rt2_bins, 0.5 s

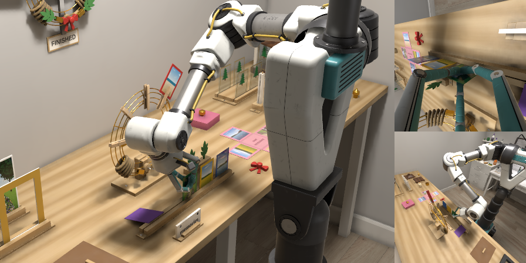R 420 -216 69, -2 -64 -77, 54 64 -54, 0, tips 0 -5 199, 4 3 200, -7 4 199. Base. Camera -356 941 938, 49 -75 -46, -83 -56 2

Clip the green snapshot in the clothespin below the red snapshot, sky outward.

0 131 121 160 137 127 128 216 128 132 125 122 125 124 134 125 125 128 128 128
